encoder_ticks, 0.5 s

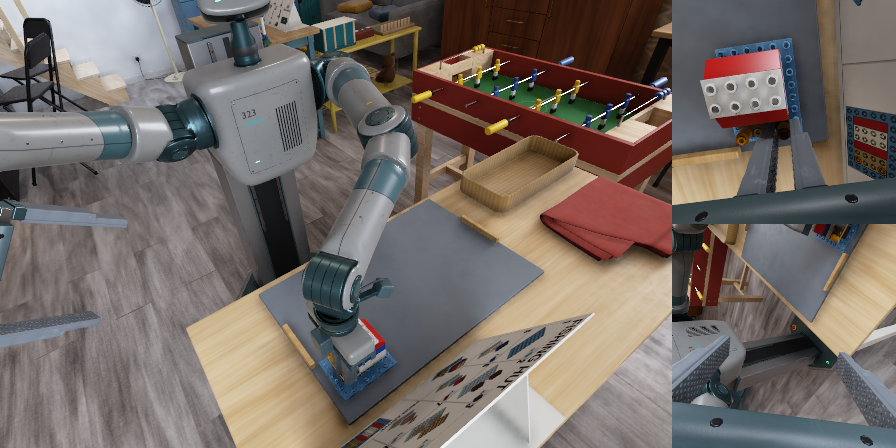R joints -40 124 38 67 162 -112 -12, 511 -444 386, -33 66 -67, 23 -63 -74, 128. L joints 94 -17 -106 45 -75 81 -31, 672 -187 61, 0 0 -100, 100 -1 0, 14. Torso joints 611. Camera 989 -353 732, -66 38 -65, 57 82 -10
1597,3463,2479,2813,3888,777,1915,128,3121,1859,843,2557,1195,2969,1698,14,611

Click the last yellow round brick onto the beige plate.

1598,3463,2479,2814,3887,778,1916,128,3121,1861,843,2560,1195,2968,1700,0,611
